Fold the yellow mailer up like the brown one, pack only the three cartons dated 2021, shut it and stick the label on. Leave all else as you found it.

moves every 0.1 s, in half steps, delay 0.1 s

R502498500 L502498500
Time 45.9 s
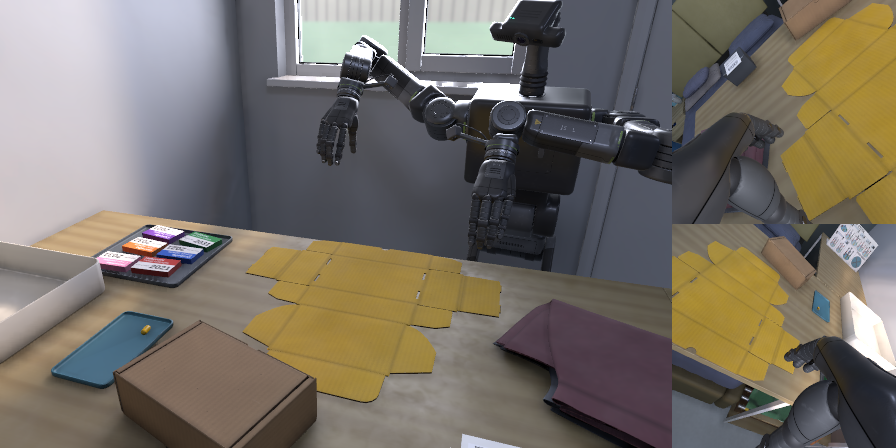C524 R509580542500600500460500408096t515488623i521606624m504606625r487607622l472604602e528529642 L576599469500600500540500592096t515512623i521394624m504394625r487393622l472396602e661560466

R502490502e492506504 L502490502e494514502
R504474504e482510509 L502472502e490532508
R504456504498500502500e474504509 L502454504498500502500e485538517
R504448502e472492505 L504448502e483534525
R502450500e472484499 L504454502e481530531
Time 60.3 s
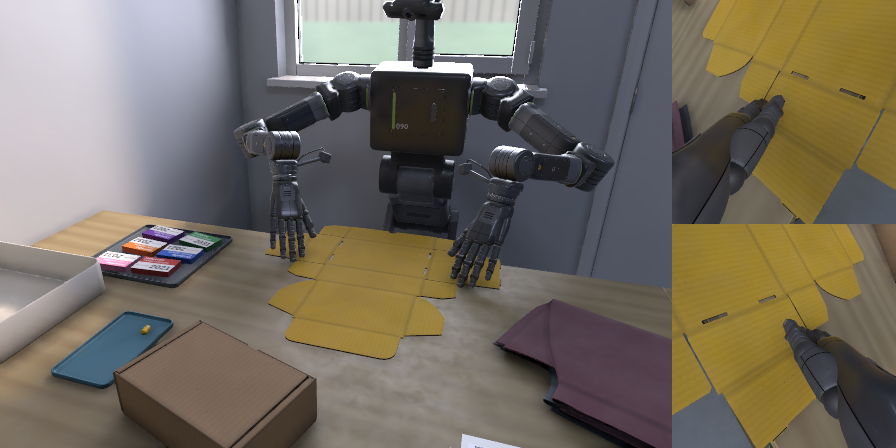C524 R477626523495596529517529406029t555604574i527641600m504654601r482645597l460621588e442584601 L586626489521596520567471568031t555396574i527356597m504346601r482355597l460379588e658586536

R505500514i500504495m502496504 Lm501504504
Ri500502497 L502500504m501504504
Rm501496504
Ri500502497
R496494494502498500500i500502498 L496490502500500500500m501504505
R481480479500494498500i501503497m501496505 L488464504498500502500
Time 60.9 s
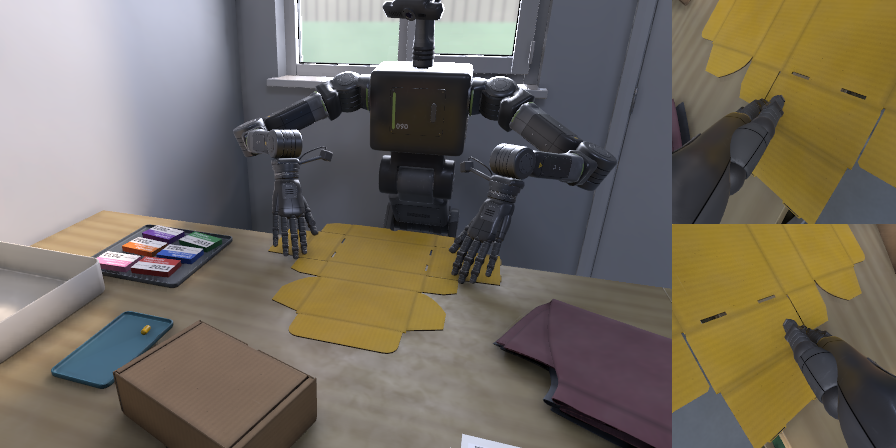C524 R478626525494596529517529406029t555604574i526642599m505653601r482645597l460621588e441584603 L587626492521595521567470568030t555396574i527356597m504346601r482355597l460379588e660586537

R469474463496488496500l500499500 L472450513492502508500
R462482461492482494500i500502497m499500500 L449472532483502519500m500498498
R463498467488476492500m499503497 L432508551475502525500m499497496e511524520
R463508471486474493500m499503496l499504495 L422528559473502529500
R465512471484472491500i500502498 L420530557473502529500
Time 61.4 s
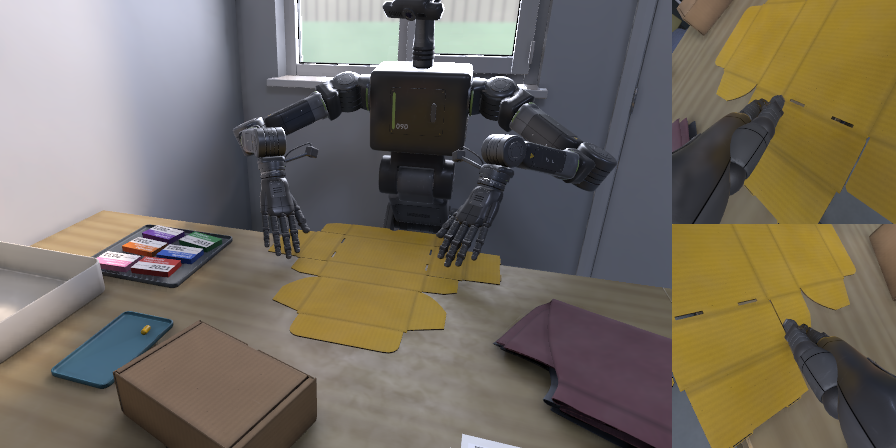C524 R471624518495597524529525408029t555604574i527643597m505651605r482645597l461618591e442583601 L578621497511599511570484569029t555396574i527356597m505348604r482355597l460379588e660587538

R467514471484472491500 L418532555473502529500l500501500
R467514469486474493500 L416532553473502529500
R469514469486474493500 L414530553473502529500l500498497
R469514467486472493500 L414530551473500529500
R469514467484472491500i500499500 L414530549471500529500
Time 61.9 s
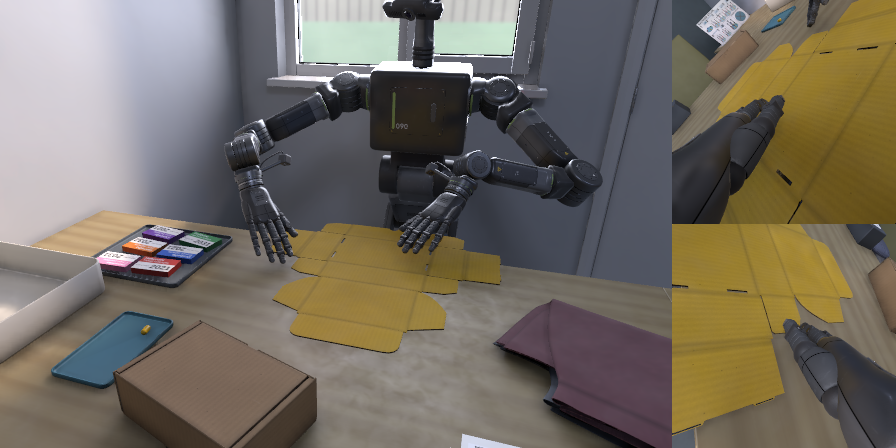C524 R462627510498599511551510415031t555604574i527645595m505653602r482645597l460621588e443585600 L557629509487598488571518568030t555396574i527356597m504347602r482355597l461381590e657601545

R471512463484472491500 L420536543473502527500
R470514461486474493500i500499501 L439544530479502519500
R472512459486474493500 L463550517488500510500e480540539
R474514459486472493500 L484550509494500506500e491524528
R479510465486476495500 L498540502
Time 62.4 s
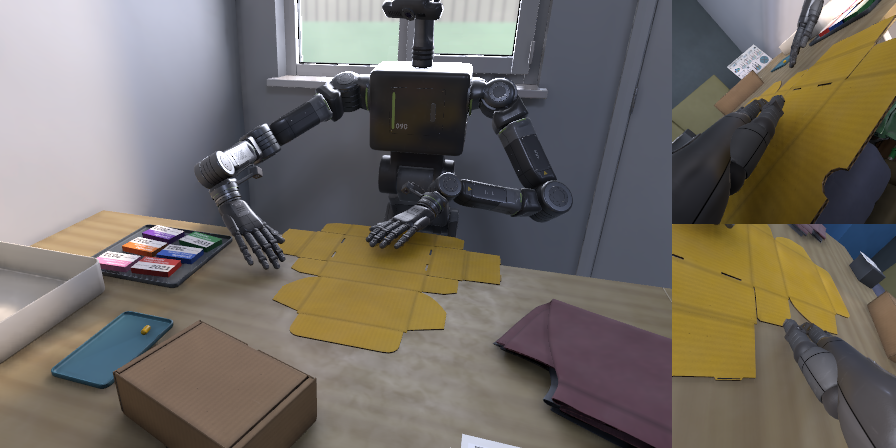C524 R455631500505600499570496429030t555604574i526644596m505653602r482645597l460621588e449586590 L539639518469591471566542562030t555396574i527356597m504347602r482355597l461380589e648618557

R489506480492486498500 L504524502
L502506502
Ll499498497
Ll499498497
Ll499498496
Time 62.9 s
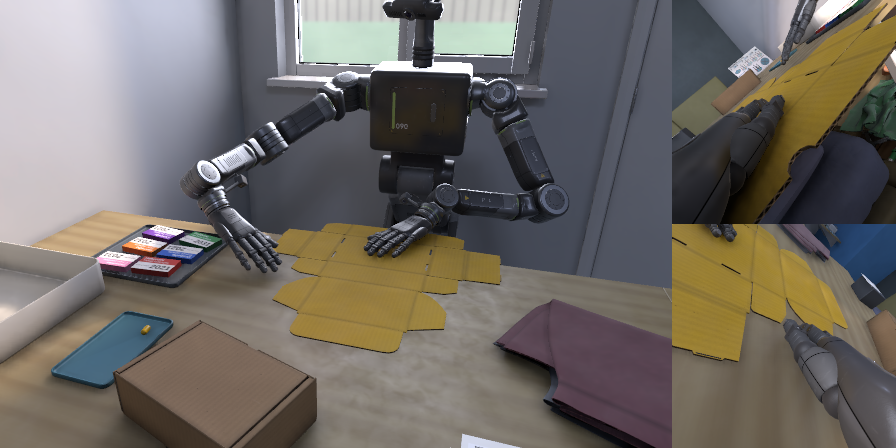C524 R452633495508599494577489437030t555604574i526644596m505653602r482645597l460621588e455583582 L538644518468590470566544561030t555396574i527356597m504347602r482355597l461379588e648619560

Ll499498496
L502500500m500501501l499498496
L504500500l500498496
Lm500501502l500498495
hold
Lm500501502l500499498
Rl500499500 Lm500501501l500500501
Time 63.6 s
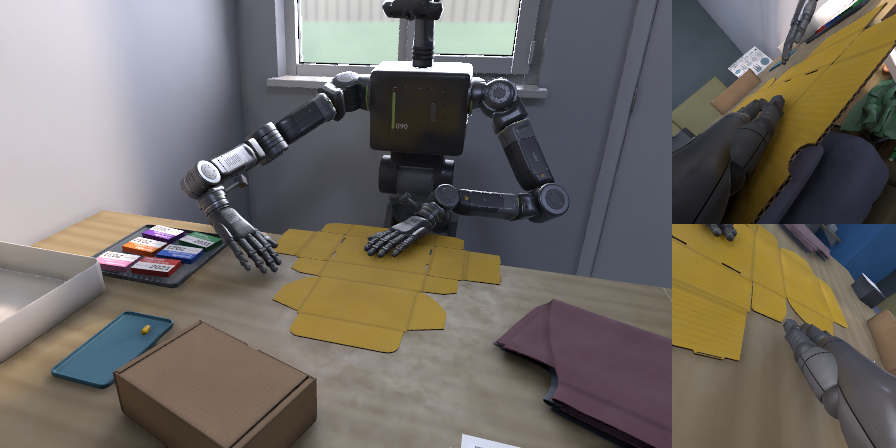C524 R452633495508599494577490437030t555604574i526644596m505653602r482645597l460621588e455583582 L538644518468590470566544561030t555396574i527356596m504346602r482355597l460377584e648619560

Ll500502503
Rl500502497 L500502496490500502500l500501502
L500506492478500507500
L498508490470500509500
L498508490468500509500t501500500
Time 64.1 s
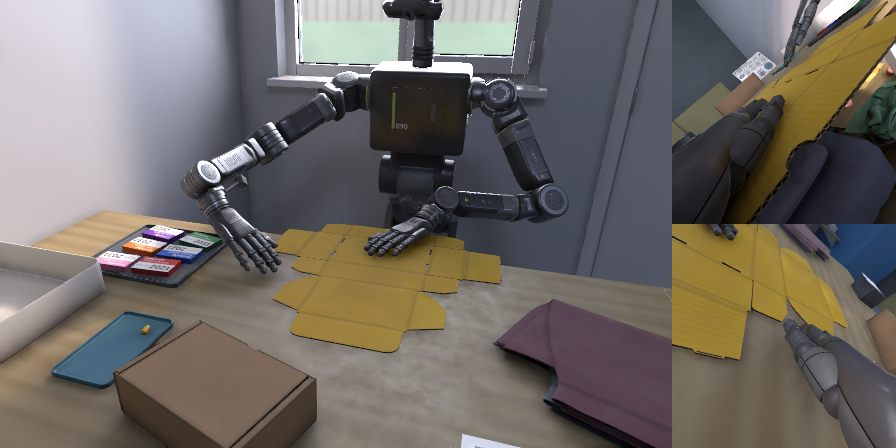C524 R452633495508599494577490437030t555604574i526644596m505653602r482645597l461620589e455583582 L538645517466587464565549558030t555396574i527356596m505347602r482355597l460377585e648621562

L498506488466500509500m500500499
R504500500498500498500 L497506486466500509500
R527512485492498490500 L498504490476500507500e488522543
R559528466485496483500 L500502496488500504500m500499500e493510520
R582530453485496481500 Lt499500500
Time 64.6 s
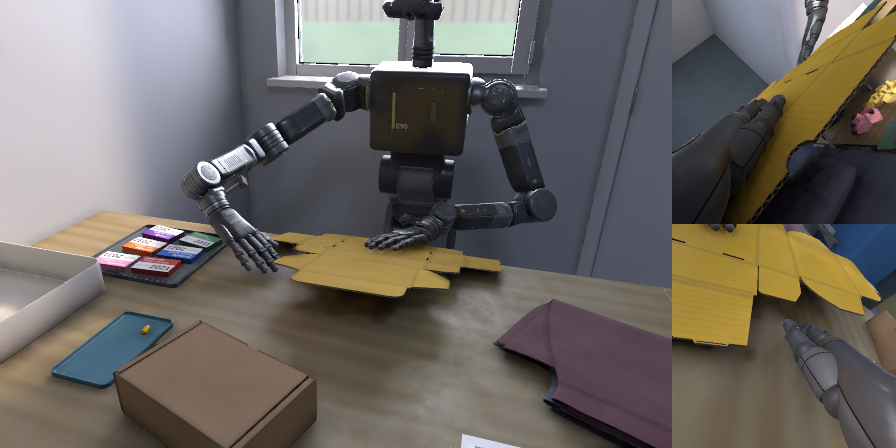C524 R455635493512599490577484438030t555604574i526644596m505653602r482645597l461620589e458585580 L537646513460572444560567543030t556396574i527356596m504347601r482355597l460377585e646628575

R590522450489498486500
R590510454492498490500 Lt499499500
R590506458494498494500
R589504461494498494500
R589502461496500494500 Lt500500501
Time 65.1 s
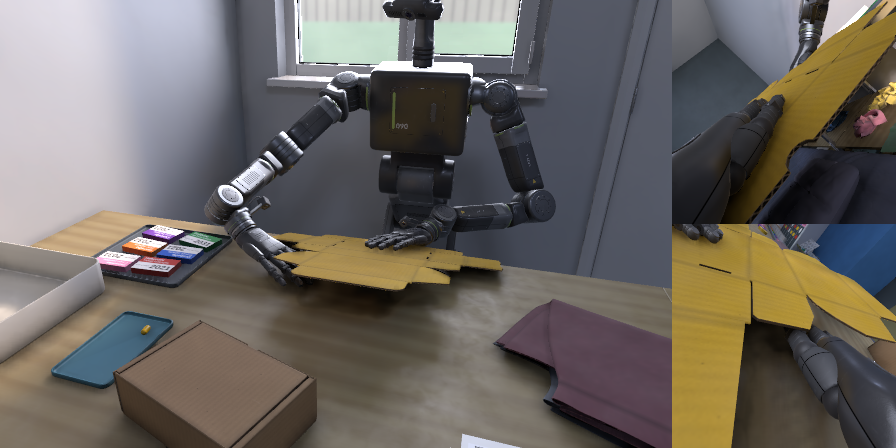C524 R475639482522596484576472442030t555604574i526644596m505653602r482645597l461620588e467589573 L537646513459571443560568542030t556396574i527356596m504346602r482355597l460377585e646628575

R563498472498500496500 L502496504510498498500
R530492489500498500500t502500500e508494492 L504492510524500493500t501501501
R504490502e492494502 L505492514532500489500t497499500m500499499
R500490506500498502500t499501500 L505494516534500487500
R500488504t499501500 L507498516535500483500t500500499m500500499
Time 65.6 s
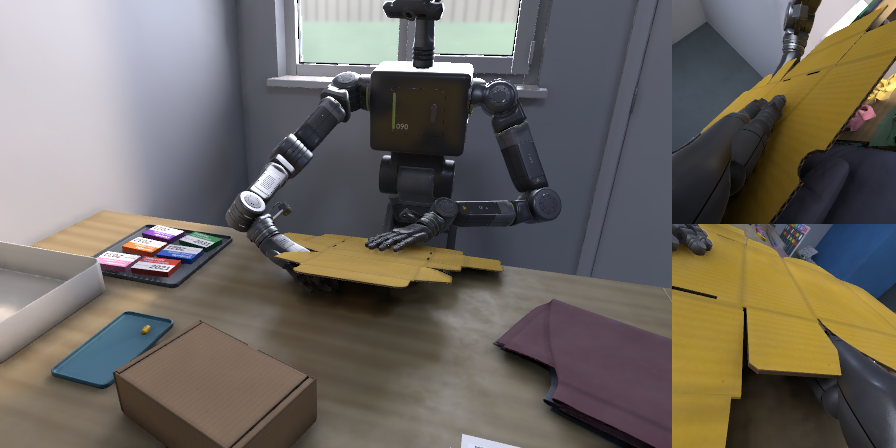C524 R487639476524595483576470443030t557603574i526644596m505653602r482645597l461621588e472589570 L537645515462579452562560550031t556396575i527356596m505345600r482354596l460377585e648625568

R502488504500498504500 L509502514535500481500i500501501m500501501
R500488504t501500500 L508506512535500479500m500502502
R502484504502498502500t501500500 L508510512535500477500t501500500i500502503m500504504
R505472516504496504500 L506514510527500479500
R509452532504490508500t499500500 L504518506519500485500i500503504m500505505
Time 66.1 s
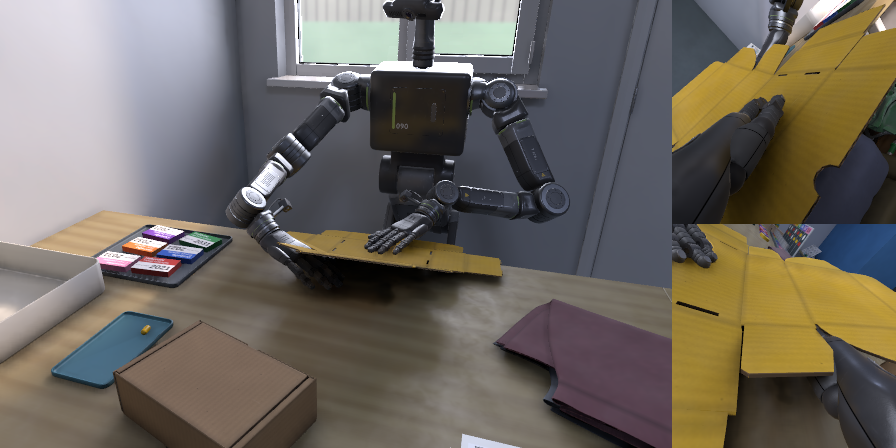C524 R487638478523596484578472444030t557604574i526644597m505653602r482645597l461621588e471589570 L539643518472592472568539562033t556396574i527354594m504342596r482351592l460376584e647618557

R514450551504490510500t501500500 Li500504505m500505506r500505506
R519460565504494508500 Li500505506m500506506r501505507l500502501
R525482571500498500500t504499499 Lm500506506r501506508
R527502571496500490500t505499498 Li500505506m500506505r501506508
R528528563489500480500 L504516500r500506508
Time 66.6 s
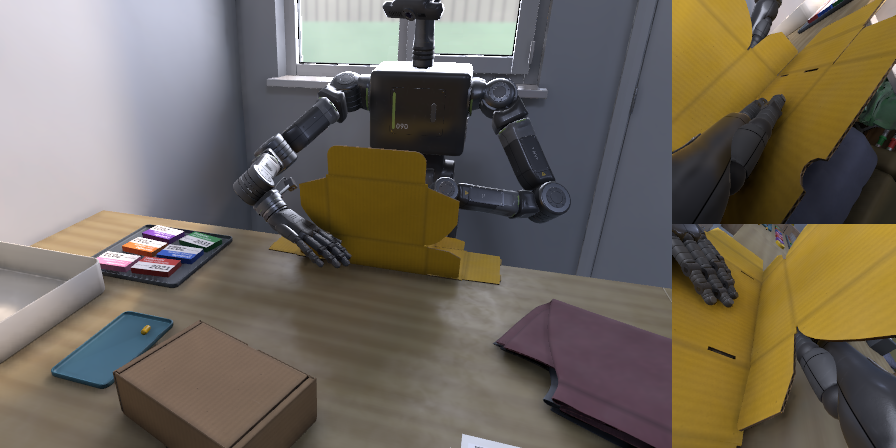C524 R490629489519597487582478447029t553604575i526644597m505653602r482645597l461621588e460592582 L539643519475594476569535563032t556396574i527355595m505344599r482353595l460378585e646617556

R526542551485500475500e489556570 Li500505506m499504502r500507508l500500501
R519538533487498480500t507498499e498540548 Li499506506m499503502r500508509l500499500
R509522516492498490500 Lm499504503r500507507
Rt507498500 Lm499504504r500511511
Rt505498501 Li499505506r500506506
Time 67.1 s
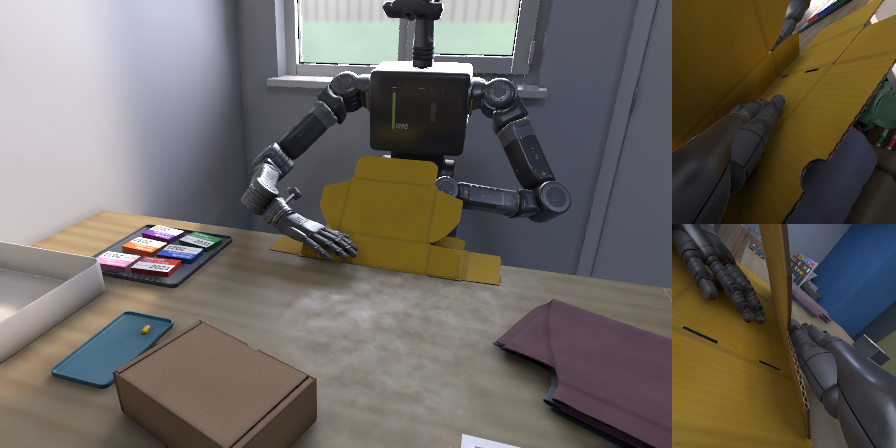C524 R496635499533592479577461449028t553605573i526644597m505653602r482645597l461621588e456602595 L539643519475594476569534563030t556396574i527356596m504346599r483355597l460377585e646617555

Rt506497501l500499500 Li499505506m500504505r500506506
Lr499505505
R496496494502500506500t507496502 Lm500504505r499506504
R487476478511498518500l499504495
R476462459515500525500t507496502 Lm500504506
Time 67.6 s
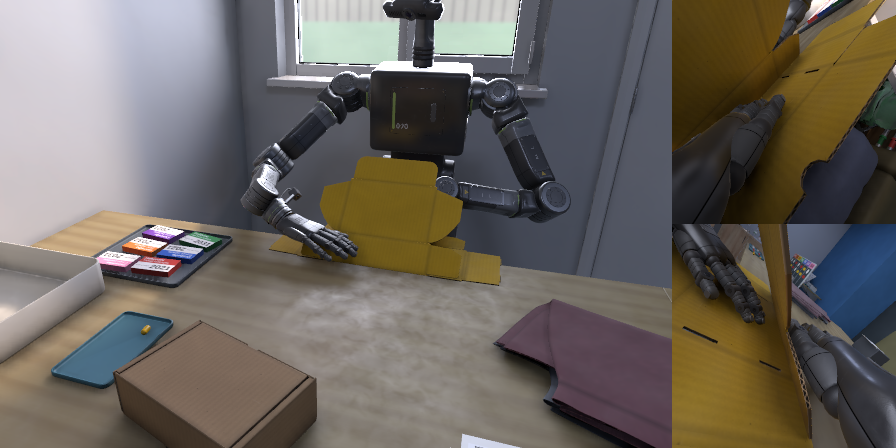C524 R496635498532593480577463449029t556604574i526644597m505653602r482645597l461618591e456600592 L539643519475594476569534563030t556396574i527356596m504346599r482355597l460377585e646617555

R470464437515502525500 Li499506506
R465482431513506522500t502499501 Lr500507506
R461500435511512518500t500500501
R448508454509516516500t498501500 Lr500506506
R427504487506516512500t496502499 Li499506507m500505507
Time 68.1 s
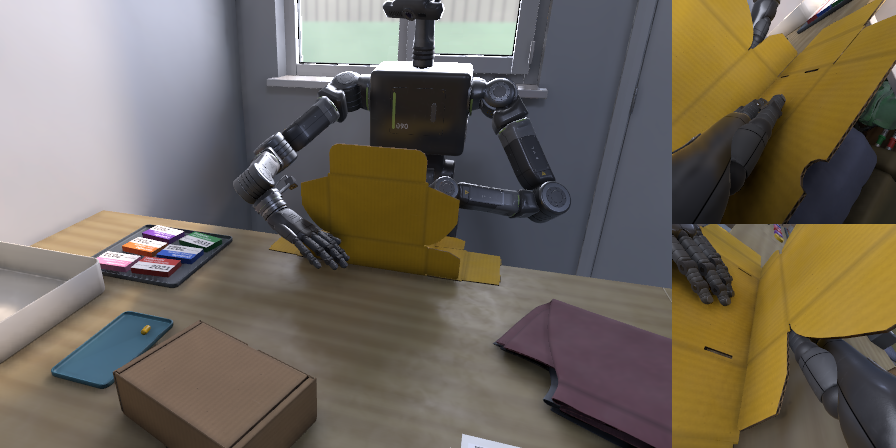C524 R488630486515598491580483443032t561601575i526644597m505653602r482645597l461621588e461589578 L539643519475594477569534563031t556396574i527356596m504345600r482356596l460377585e646617555

R406494514506514510500t496502499 L504520502r500505506
R395486528506512508500 Li499507507m500506508r500506507
R395484532506510508500 Lm500505507
R395484532506510508500e467472519 Li499507507r501507508
R413482539504506506500e463478529 L506508506i499507507m501506507r501506507
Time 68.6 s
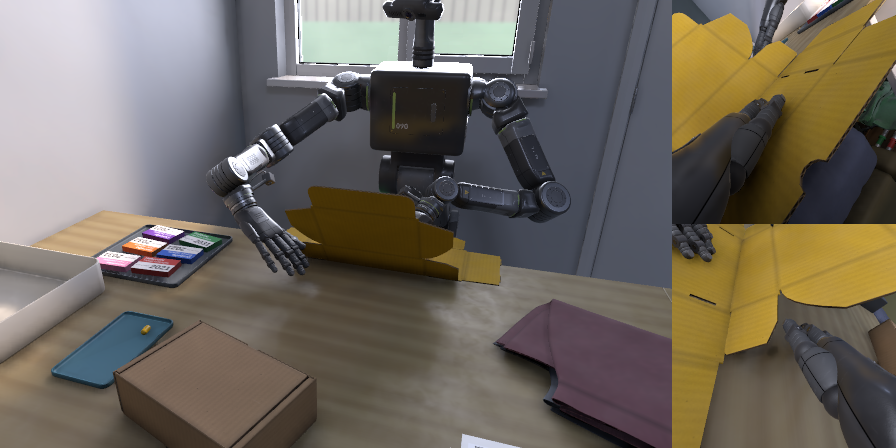C524 R466629488506600496574493433030t556604574i526644597m505653602r482645597l461621588e457584579 L539643519475594476569535563031t556396574i527356596m504345600r482356597l460377585e646617555

R458474556502500504500e452496554 L513478516510500492500i499507508m501507508r501506507e501482478
R499468572500494500500e447510576 L523456529508508492500i499507508m501506506r501507508
R517462581498492500500 L542458546506522494500m500505505r500505505
R519460583498492498500 L556472556504532498500i501497497m500499499r500496496
R521462583500492498500 L564488558502538500500i501494494m500495494r499493493
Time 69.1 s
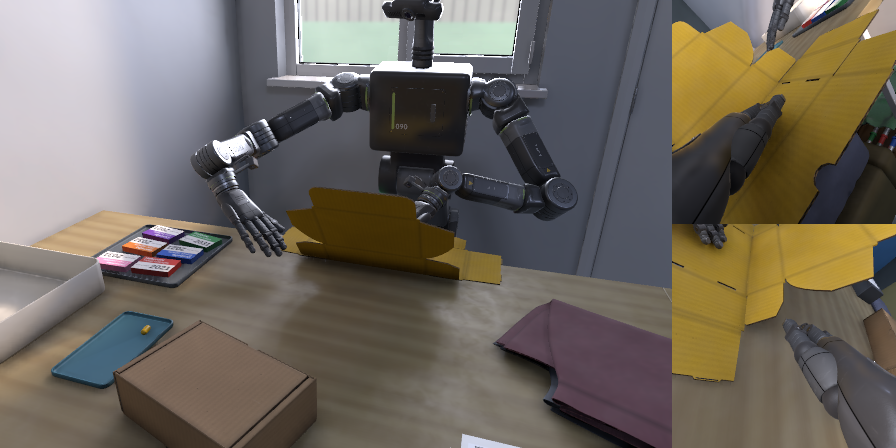C524 R456623502503600497574495433030t556604574i526644597m505653602r482645597l461621588e446583593 L543637524477595480574530560022t556396574i526363604m505354611r483362605l460377585e651613552

R521464581500492498500 L562496556502540500500i501494493m500494493
R523464577500492496500 L558500554502540500500m500495495
R533466567500492496500 L556500550500540502500i500498498m500496495r500499499
R556470546500494496500 L554500552500540502500i500499499m500496495
R577476521498496496500e495494514 L552500550500540500500m500496496
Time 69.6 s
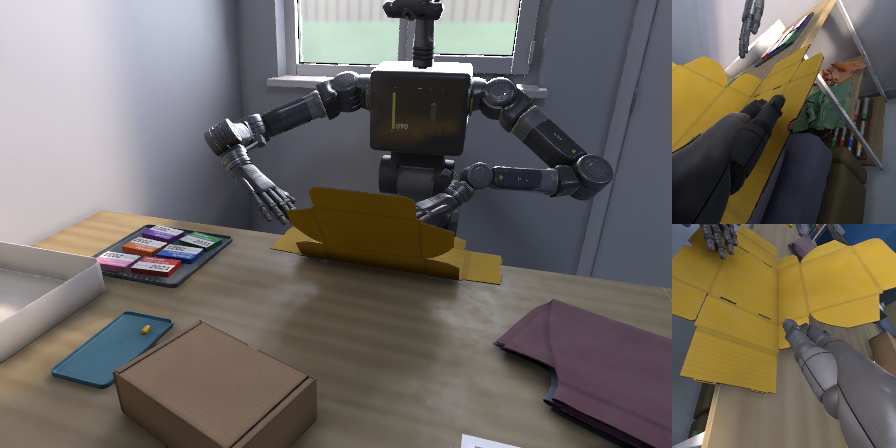C524 R461614521505600496579493438030t556604574i526644597m505653602r482645597l461621588e438582611 L558636538472595490590530532028t556396574i527357597m505350607r482355598l460377585e672597555

R590482498 L550498550502540500500
R591488482498500496500l500499500 L546502546502540502500
R593492474 L542510546502540502500m500498497
R593492472498500496500l499502497 L530532541500534504500
R593490474l499504495 L509566526500520506500m500500499
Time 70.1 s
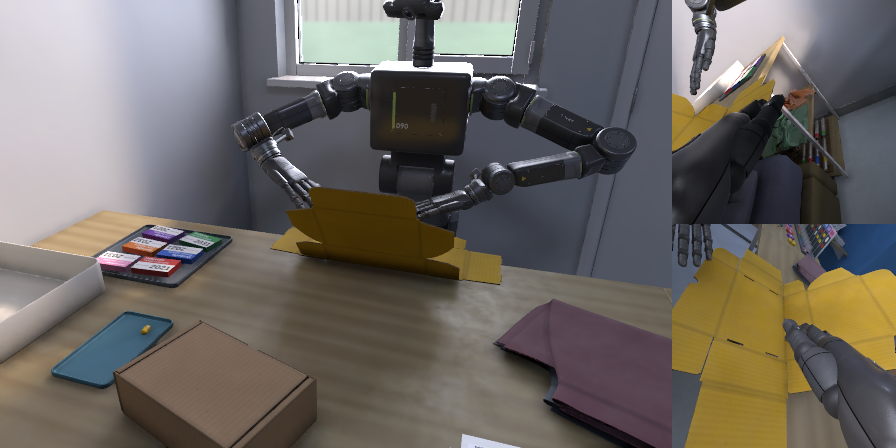C524 R482610521508600494579490440030t556604574i526644597m505653602r482645597l461619590e439583608 L570636550469595500595531501029t556396574i527357597m505347602r482355597l460377585e683580555

R593492476498500496500 L486590509500508506500
R591492474 L470586489502502506500
R591492474496500496500 L459562468500498506500e450534462
R591490474 L452526446500494506500e450520458
R579492481 L456504444
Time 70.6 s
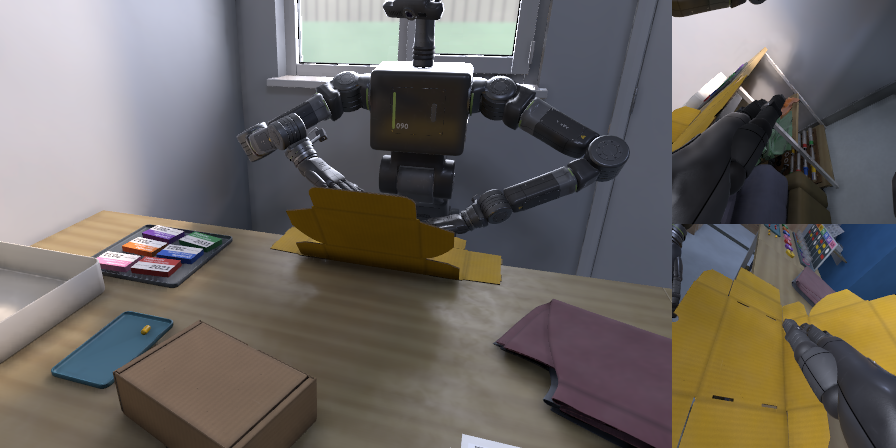C524 R505609514510599493579488440030t556604574i526644597m505653602r482645597l461620588e446586596 L566654551464593503593536493029t556396574i527357597m505347602r482355597l460377585e676586551

R548494490498500498500 L473494465
hold
R500498502
L500496502
hold
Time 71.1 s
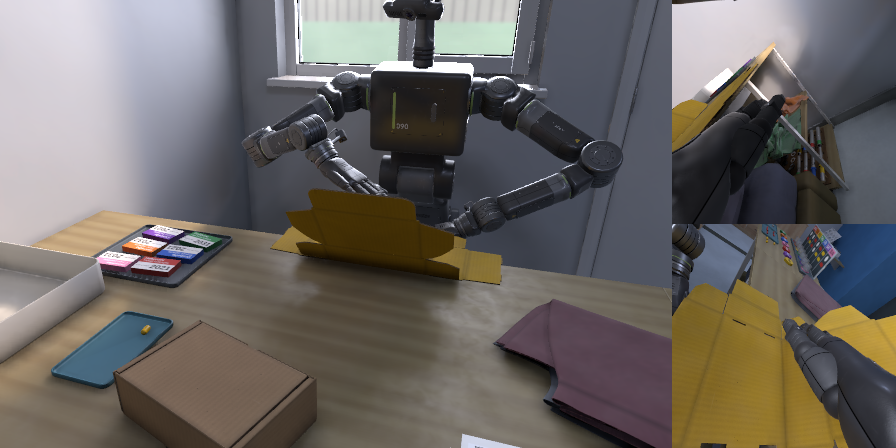C524 R515608511511599492579486440030t556604574i526644597m505653602r482645597l461621588e450588590 L560654543463593503593537495029t556396574i527357597m505347602r482355598l460377585e670587546

hold
hold
hold
hold
R498500502t501499500i500499501l500500499
Rt516486508i499492508m500496504r500499502
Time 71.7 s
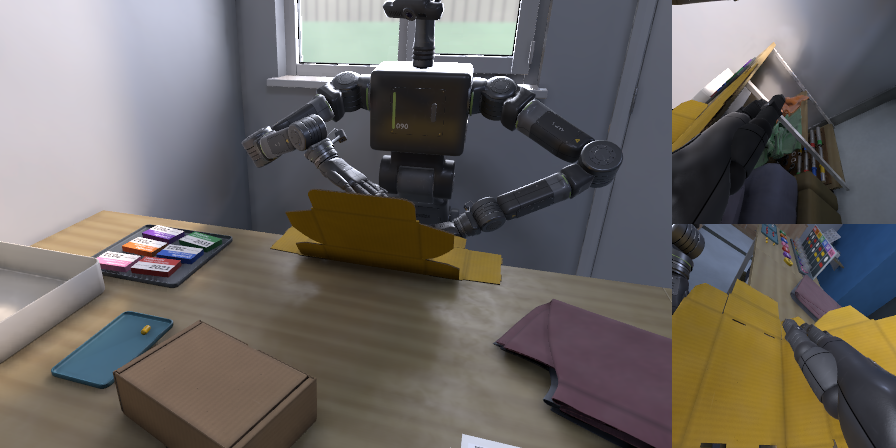C524 R515608511512599491579486440030t556604574i526644597m505653602r482645597l460621588e450588590 L560654543463593502593537495029t556396574i527357597m505347601r482355598l460377585e670587546

Rt523459526i497480518m499484514r501491509l501500500
Rt507429543i496471523m499472518r503484515l504496504
Rt467410544i496472519m499465517r504474518l507493507
Rt444421527m500472511r504472515l509487511
Rt452454510i498489505m500481505l507491507
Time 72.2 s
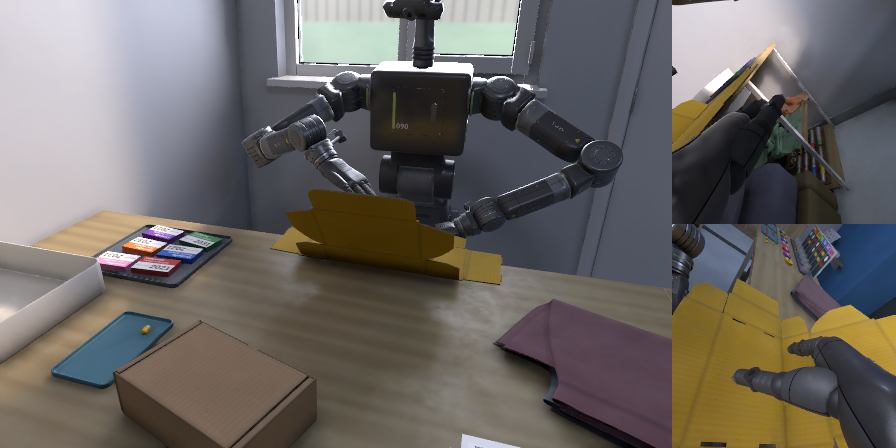C524 R515608511511599492579486440086t546512625i522610623m504616623r486619617l468611597e450588590 L560654543463593502593537495029t556396574i527357597m505347601r482355598l460377585e670587546

Rt475475498m500490502r501488505l504495504
Rt490489497l502498502
R502502500502498502500t493502499i500495501m500494500r500493501l501496503
R506514498504490506500t494512500i500490501m500490500r500489500l501492505
R512526494506484512500t496515501i500488501m500488500r500488500l501491505
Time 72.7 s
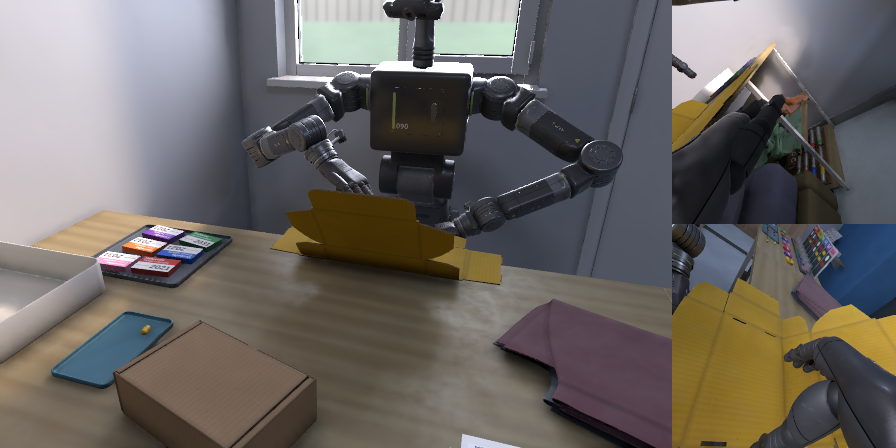C524 R515609511511599492579487441096t517492624i521603625m504604625r487605622l472603603e450588590 L560654543463593502593537495029t556396574i527357597m505347602r482355598l460377585e670587546

R514532491507482514500t499513500i500488500m500488500r500489500l501491504
R512532490507482514500t500506500i500489500m500488500r500488500l500490503
R510532492509482514500t500505500i500495500m500495500r500496500l500493502
R510532492508482512500t500502500i500496500m500495500r500496500 L498498502
R510528494506486510500t500506500i500499500m500501500r500497500
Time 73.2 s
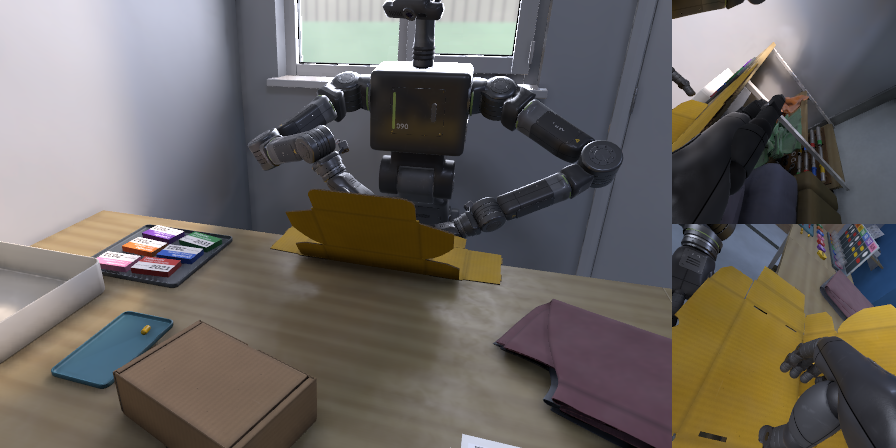C524 R517617509500600500588500453066t515507624i521587625m504588625r488589622l472588609e456588583 L560654543463593502593537495029t556396574i527357597m505347601r482355598l460377585e670587546

R508528496502490508500t500501500m500499500r500499500
R504524498i500499500m500498500r500498500
R500524500500498502500t500498500
R498522502
R500522502
